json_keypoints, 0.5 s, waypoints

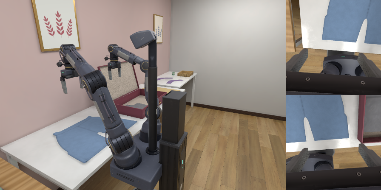R 440 -266 1213, 0 0 -100, 0 -100 0, 110. L 413 169 1226, 0 0 -100, 0 -100 0, 110. Base. Camera -432 831 1501, 47 -83 -31, -87 -48 -2
{"right": {"points": [440.2, -265.8, 1333.0, 439.9, -200.7, 1213.0, 439.9, -330.7, 1212.9]}, "left": {"points": [412.9, 168.7, 1345.9, 412.7, 103.7, 1225.9, 412.7, 233.7, 1225.9]}, "base": [0.0, 0.0, 0.000]}

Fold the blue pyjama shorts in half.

{"right": {"points": [429.4, -225.9, 1303.0, 429.3, -179.6, 1183.0, 429.3, -272.1, 1182.9]}, "left": {"points": [440.9, 190.0, 1335.9, 440.9, 145.0, 1215.9, 440.8, 235.0, 1215.9]}, "base": [0.3, -0.4, 0.000]}
